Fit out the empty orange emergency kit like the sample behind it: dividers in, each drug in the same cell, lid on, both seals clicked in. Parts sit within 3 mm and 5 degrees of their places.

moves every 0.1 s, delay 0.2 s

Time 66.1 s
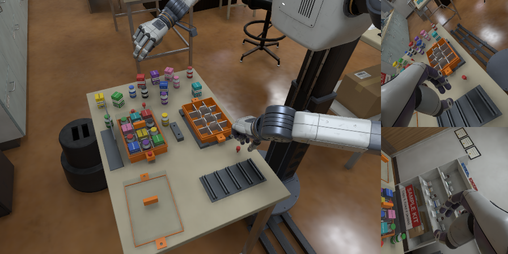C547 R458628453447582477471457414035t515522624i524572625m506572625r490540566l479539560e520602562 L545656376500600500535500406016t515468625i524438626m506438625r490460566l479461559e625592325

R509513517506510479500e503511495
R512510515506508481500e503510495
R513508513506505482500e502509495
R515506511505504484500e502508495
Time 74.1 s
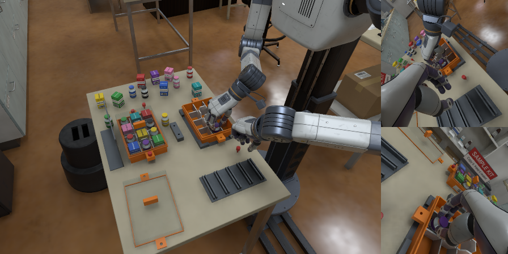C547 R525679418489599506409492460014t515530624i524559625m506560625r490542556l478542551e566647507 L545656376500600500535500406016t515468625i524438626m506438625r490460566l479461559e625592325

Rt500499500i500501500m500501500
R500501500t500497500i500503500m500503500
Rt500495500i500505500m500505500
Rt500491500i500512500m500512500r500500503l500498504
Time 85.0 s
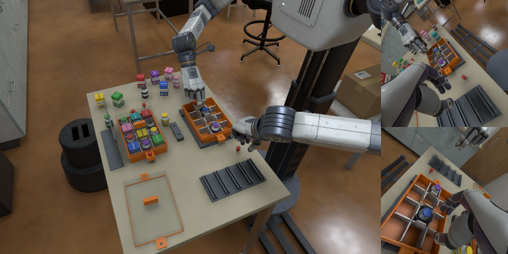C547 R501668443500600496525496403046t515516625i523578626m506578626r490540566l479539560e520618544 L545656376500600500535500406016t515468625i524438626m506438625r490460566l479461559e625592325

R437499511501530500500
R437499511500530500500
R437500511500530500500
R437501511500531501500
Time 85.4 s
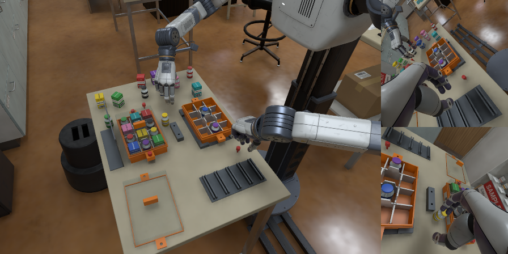C547 R475667449500600497484497401047t515516625i523578626m506578626r490540566l479539560e518617544 L545656376500600500535500406016t515468625i524438626m506438625r490460566l479461559e625592325

R437502510501530501500
R438503510501530501500
R437502511500530501500
R437504511500531500500
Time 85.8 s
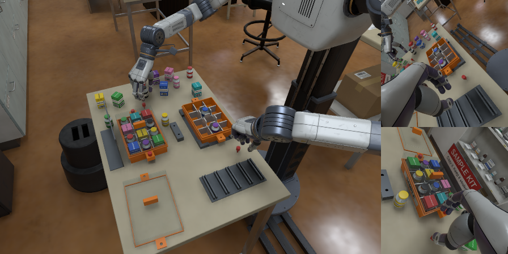C547 R449668453499600498444498417047t515516625i523578626m506578626r490540566l479539560e515618538 L545656376500600500535500406016t515468625i524438626m506438625r490460566l479461559e625592325

R437504510501530500500
R437505510501530501500
R438507510501526501500
R441509509501521501500
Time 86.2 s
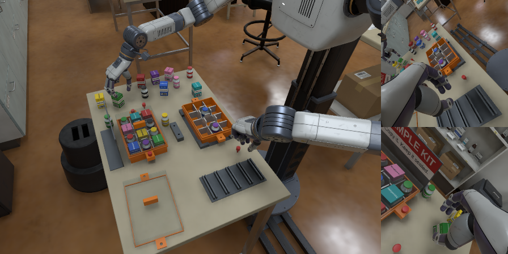C547 R423670459499600499415499447047t515516625i523578626m506578626r490540566l479539560e509617524 L545656376500600500535500406016t515468625i524438626m506438625r490460566l479461559e625592325

R453511507501513501500
R468512505501506501500
R484509503
hold
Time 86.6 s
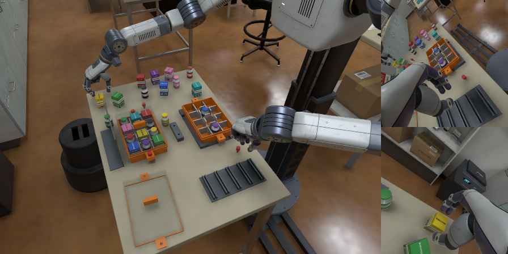C547 R404674462500600499406499466047t515516625i523578626m506578626r490540566l479539560e500609506 L545656376500600500535500406016t515468625i524438626m506438625r490460566l479461559e625592325

hold
hold
hold
R500504499t500508500i500494500m500494500
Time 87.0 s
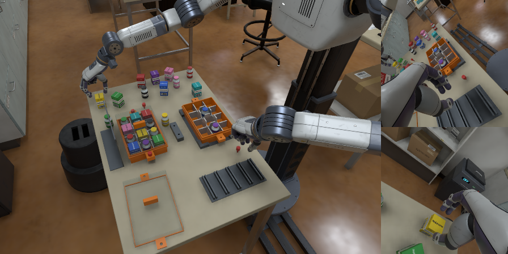C547 R403675463499600499406499466047t515516625i523578626m506578626r490540566l479539560e499608503 L545656376500600500535500406016t515468625i524438626m506438625r490460566l479461559e625592325

R500508499
R501511499t500508500i500494500m500494500
R501512500500501501500t500506500i500494500m500494500
Rt500500499i500494500m500494500
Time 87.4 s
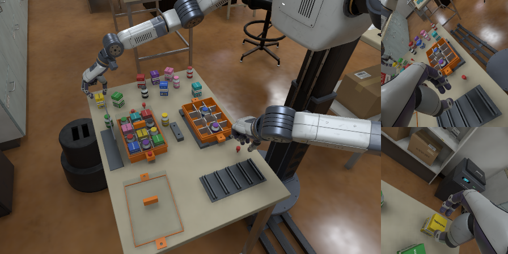C547 R403677462499600500406499466034t515523625i523572626m506573626r490540566l479539560e499607502 L545656376500600500535500406016t515468625i524438626m506438625r490460566l479461559e625592325

R501505501500500500500t500504499i500498499m500498499
R500502501t500511497i500497499m500497498r500500498l500500498
R500500500t501517496i499496498m500496497r500500497l500500497
R500489500t501517496i499494499m500494498l501500497
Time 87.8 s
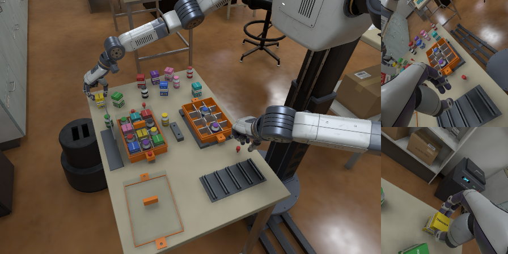C547 R403679462498600499406498466031t515524624i524570625m506570625r490540566l479539559e499608501 L545656376500600500535500406016t515468625i524438626m506438625r490460566l479461559e625592325

R501476499t501515496i499493498r500500497l501501497
R510465497t501514497r500500497
R522461494l500500498
R539464491r500500497l500500498e513514541
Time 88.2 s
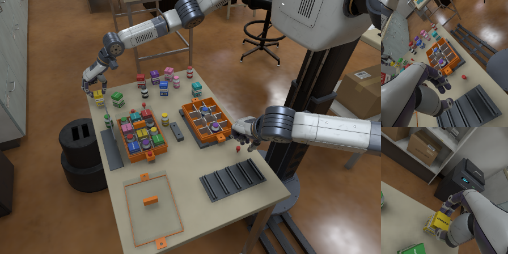C547 R404671462498600499406498466030t515526624i524571625m507571625r491540562l479540555e501610507 L545656376500600500535500406016t515468625i524438626m506438625r490460566l479461559e625592325

R552470486500499500500
R561479483r500500497l500501498
R565484482500498499500
R565489483
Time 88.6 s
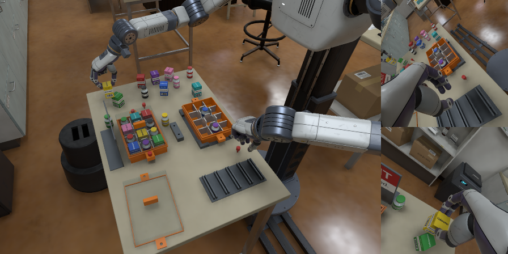C547 R423659457497600500406497466030t515526624i524570625m507571625r491540559l479540553e508616523 L545656376500600500535500406016t515468625i524438626m506438625r490460566l479461559e625592325

R566492482t502514497r499501499l500501499
R566495482500499499500
R567497481
R566500482500498499500r500501499l500501499
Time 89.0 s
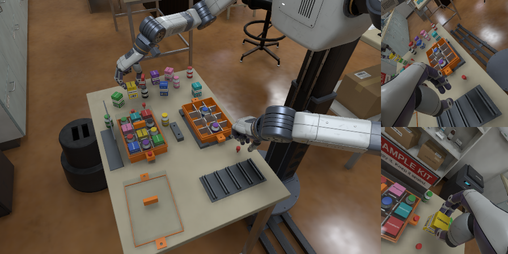C547 R450655449497600500407497464030t516526624i524570625m507571625r490541557l479541552e516623529 L545656376500600500535500406016t515468625i524438626m506438625r490460566l479461559e625592325

R565501482
R565502482500499500500e519515496
R566503481500499500500r500502499e520516492
R565505482e521517489
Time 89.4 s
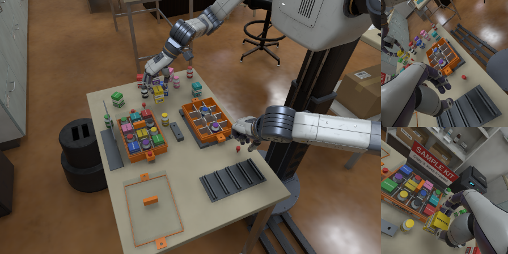C547 R477655442497600499407497463030t516526624i524570625m507571625r490541556l478542551e524629529 L545656376500600500535500406016t515468625i524438626m506438625r490460566l479461559e625592325

R566507482500498499500
R566508482
R563510482
R551513485
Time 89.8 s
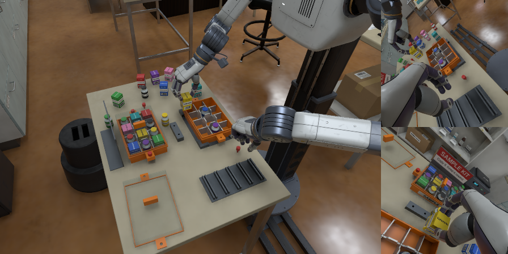C547 R504657434497600499408497461030t516526624i524570625m507571625r490543556l478542551e534637523 L545656376500600500535500406016t515468625i524438626m506438625r490460566l479461559e625592325

R537515489
R520511495
hold
hold
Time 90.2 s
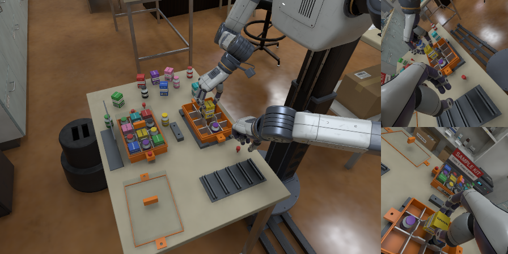C547 R520662429497600499408497461030t516526624i524570625m507571625r490543556l478542551e543641519 L545656376500600500535500406016t515468625i524438626m506438625r490460566l479461559e625592325

hold
R500500500
R501505500
R501516500501499499500e499499506
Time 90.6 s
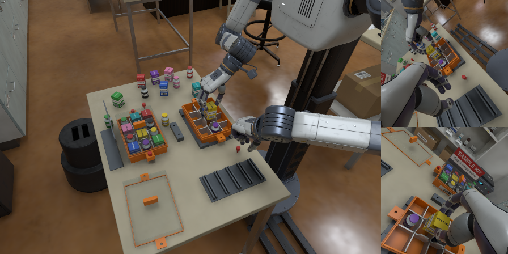C547 R520662429497600499408497461030t516526624i524570625m507571625r490543556l478542551e543641519 L545656376500600500535500406016t515468625i524438626m506438625r490460566l479461559e625592325

R501525501501498498500
R500528501
R500526501
R500519500
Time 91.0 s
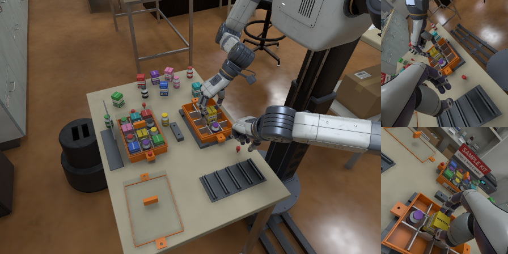C547 R521671429499600500409499459030t516526624i524570625m507571625r490543556l478542551e544641521 L545656376500600500535500406016t515468625i524438626m506438625r490460566l479461559e625592325

R501512500
R501506500
hold
hold
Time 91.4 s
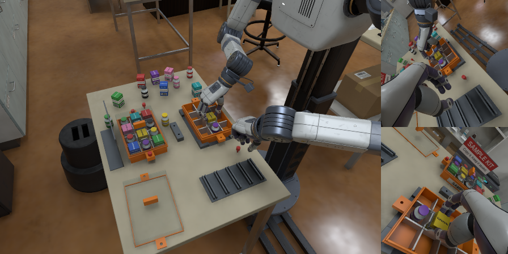C547 R521677429499600500409499459030t516525624i524570625m507570625r490543556l478542551e545641523 L545656376500600500535500406016t515468625i524438626m506438625r490460566l479461559e625592325

Rt501511497i500494499m499495498
Rt500504499i500498500m500498500
Rt500499500i500501500m500501500
Rt500497500i500503500m500503500
Rt500497500i500504500m500504500
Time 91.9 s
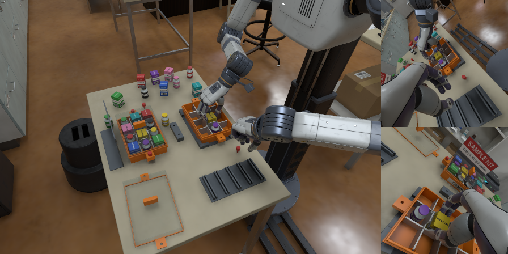C547 R521677430499600500409499459032t516524624i524571625m506571625r490543556l478542551e545641523 L545656376500600500535500406016t515468625i524438626m506438625r490460566l479461559e625592325

hold
hold
Ri500499500m500502500
Ri500498500m500503500
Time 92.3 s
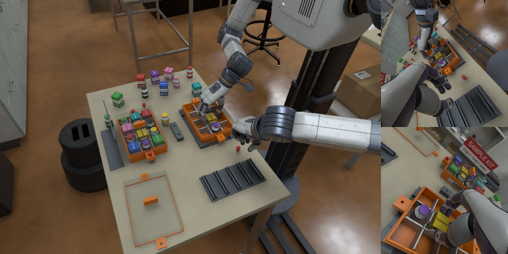C547 R521677430499600500409499459038t515521624i524574625m506573625r490543556l478542551e545641523 L545656376500600500535500406016t515468625i524438626m506438625r490460566l479461559e625592325

hold
Rm501502501
R499496500t500498500m500499501r500498502l500499502
R500491500i500501500m500498500r500499504l500499503
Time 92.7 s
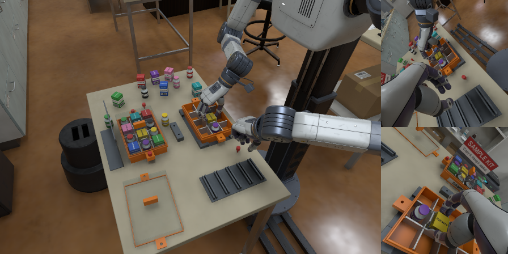C547 R521677430499600500409499459038t515521624i524573625m506576625r490543556l478542551e545641523 L545656376500600500535500406016t515468625i524438625m506438625r490460566l479461559e625592325

R500487500r500497505l501498506
R500487500r500499506l500499503
R500491500l501498504
Rr500500504l501499503
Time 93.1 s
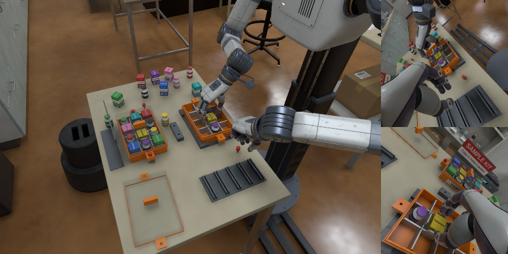C547 R521673430499600500409499459039t515519624i524573625m506574625r490540561l478540556e545641522 L545656376500600500535500406016t515468625i524438626m506438625r490460566l479461559e625592325

Rl501499503
Rr500500502l500500502
hold
R494497501t500496500i500504500m500504500 L495500504t500510500i500491500m500490500
R484492505500499500500e486494505 L484502513500499500500
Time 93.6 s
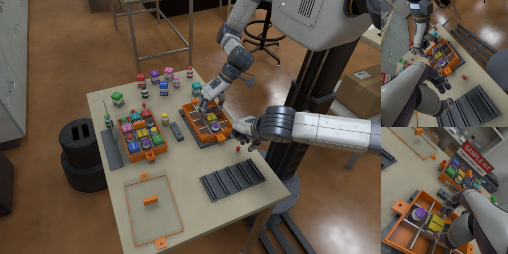C547 R521672430499600500409499459039t515519624i524574625m506574625r490540566l479539559e544641522 L545656376500600500535500406016t515468625i524438626m506438625r490460566l479461559e625592325

R469489510500496500500m500503500 L470504524500498500500m500492500
R453491516500492500500 L459507533500496500500
R441494520500489500500 L452509539500494500500
R437497522500487500500 L449510541500493501500
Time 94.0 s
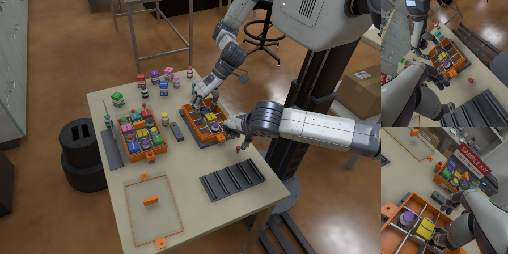C547 R510668433499600500411499454047t515516624i524577625m507578625r490540566l479539560e537637527 L535658384500600500537500407034t515478625i524429626m506428625r490460566l479461559e614599328

R438499522499487500500 L450510541500492501500
R438500521499486500500 L451511541500492501500e451518526
R437501521499486500500 L451511541500492501500
R436502521500486500500 L449511540500493501500
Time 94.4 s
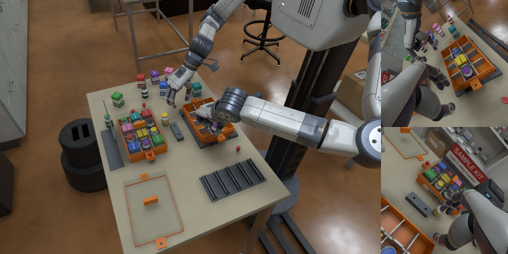C547 R484667442499600500421499438047t515516624i524577625m507578625r490540566l479539560e524626538 L515662401501600501547500412035t515478625i524429626m506428625r490460566l479461559e594609338

R436503522500486500500 L449512540500493501500
R437503521499486500500 L450513540500493501500
R437504522499486500500 L451514540500492501500
R438505522499486500500 L452515539500493501500
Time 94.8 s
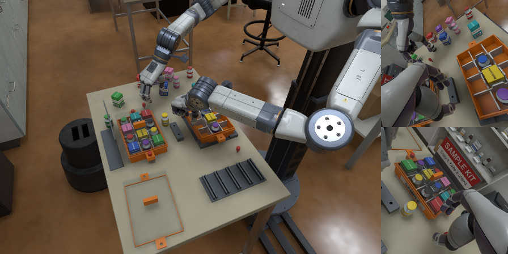C547 R458668451499600500435499424047t515516624i524577625m507578625r490540566l479539560e514615542 L494667418500600501555501417035t515478625i524429626m506428625r490460566l479461559e575614354

R438507521500487500500 L458516534500495501500
R439509520500488501500 L468518525500497502500
R446511518500490501500 L480516515
R460513513 L492509505500499501500
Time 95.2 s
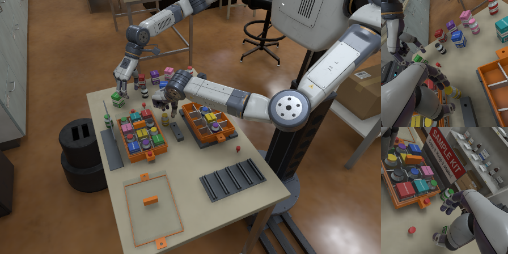C547 R433671460500600499450499413047t515516624i524577625m507578625r490540566l479539560e505609533 L477673433500600501561501421035t515478625i524429626m506428625r490460566l479461559e561615372

R476512507500498501500
R490507504
hold
hold
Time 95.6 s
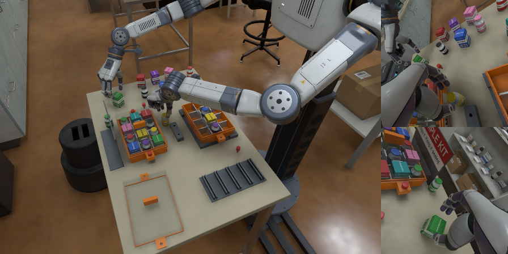C547 R421675464499600498455498411047t515516624i524577625m507578625r490540566l479539560e501608522 L475675434499600501562501422035t515478625i524429626m506428625r490460566l479461559e560615375

hold
L499505500t500493500i500505500m500505500
L499510500
L500514500i500506500m500505500
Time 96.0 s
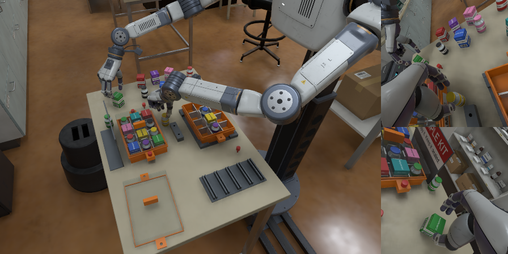C547 R421675464499600499455498411047t515516624i524577625m507578625r490540566l479539560e501608522 L475676434499600501562502422033t515477625i524430626m506429625r490460566l479461559e560615375

L500513500t500494500i500506500m500505500
L500509500i500506500m500505500
Lt500495500i500506500m500505500
Lt500498499i500502499m500501499
